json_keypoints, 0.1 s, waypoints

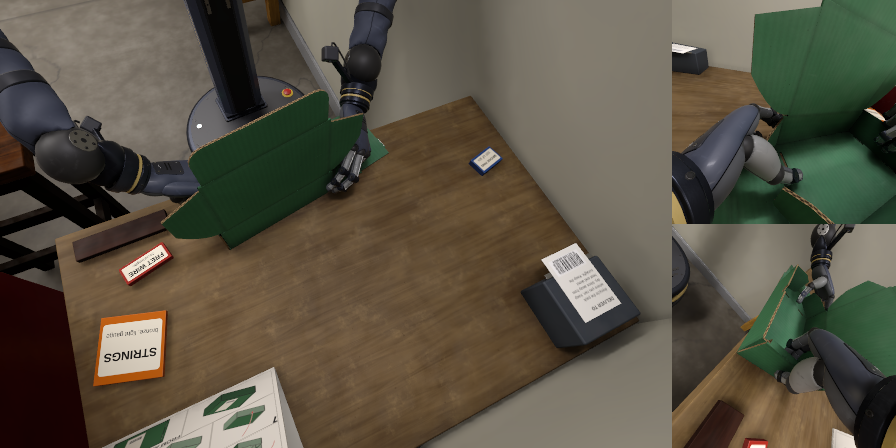R 608 -256 40, 27 1 -96, -3 100 0, 3, tips 15 39 124, 24 57 124, 6 58 123, -10 43 54, -22 42 52. L 637 -27 35, 15 -79 -60, -98 -5 -18, 74, tips 15 -2 124, 24 -92 126, 6 -91 125, -10 -41 65, -22 -39 59. Base. Camera 957 -207 631, -32 23 -92, 48 87 5
{"right": {"points": [576.3, -257.8, 155.8, 608.6, -267.9, 40.1, 607.8, -244.6, 40.2], "thumb": [14.7, 39.0, 123.8], "index": [23.8, 56.7, 123.7], "middle": [5.7, 58.0, 122.9], "ring": [-10.2, 43.2, 54.3], "little": [-22.3, 41.8, 51.6]}, "left": {"points": [618.2, 66.9, 107.2, 590.1, -30.0, 26.9, 682.9, -24.9, 43.7], "thumb": [15.1, -2.2, 124.3], "index": [23.8, -91.8, 125.6], "middle": [6.3, -91.4, 125.4], "ring": [-9.8, -40.6, 65.5], "little": [-21.7, -39.2, 59.1]}, "base": [0.0, 0.0, 0.000]}

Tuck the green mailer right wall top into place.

{"right": {"points": [576.2, -258.4, 143.2, 605.6, -267.0, 26.7, 604.9, -247.0, 26.8], "thumb": [20.0, 73.6, 104.7], "index": [21.2, 43.9, 118.3], "middle": [5.0, 46.8, 117.2], "ring": [-10.3, 42.6, 56.7], "little": [-21.7, 41.9, 51.6]}, "left": {"points": [622.9, 68.1, 111.4, 590.3, -26.7, 29.5, 686.4, -21.3, 42.6], "thumb": [15.0, -0.7, 124.2], "index": [23.7, -92.8, 125.5], "middle": [6.2, -92.7, 125.3], "ring": [-9.8, -40.6, 64.8], "little": [-21.3, -39.8, 58.2]}, "base": [0.0, 0.0, -0.001]}
